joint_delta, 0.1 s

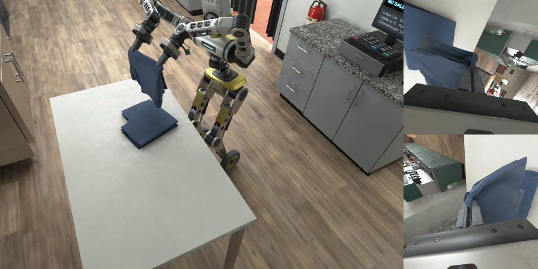R joints 136 53 -108 118 -103 67 -24, 500 -180 1163, 79 9 -61, -61 -3 -79, 7. L joints 150 14 -120 108 -92 59 3, 490 23 1164, 79 -2 -61, 61 2 79, 5. Torso joints 368. Base. Camera 1220 1035 1937, -51 -48 -72, -71 70 3

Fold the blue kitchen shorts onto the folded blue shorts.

R503502500502498505502500 L503501499502500504501495 B551500499
